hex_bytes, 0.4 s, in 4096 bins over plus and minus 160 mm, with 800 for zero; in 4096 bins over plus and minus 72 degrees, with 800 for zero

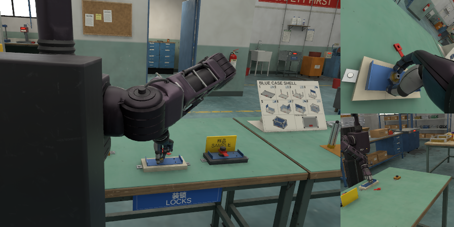R -15 469 916, 1 100 -1, 25 0 97, 37, tips 13 14 105, 20 64 106, 5 64 105, -8 34 53, -18 33 49. Base. Camera 504, 2 30 95, 100 -5 0

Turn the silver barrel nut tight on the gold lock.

7EE7E980280B7F14418A58008008008008008008008008008017F080C800800800800800800
